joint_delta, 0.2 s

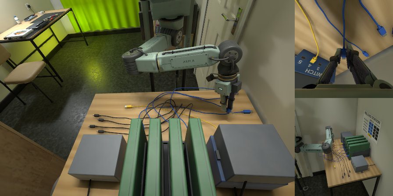R joints 41 95 -77 116 90 -88 40, 687 165 75, 21 15 -97, -58 81 0, 14. Torso joints 590. Camera 1054 -142 592, -67 -5 -74, 5 99 -11

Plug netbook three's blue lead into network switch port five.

R516512494485486489604486 T497
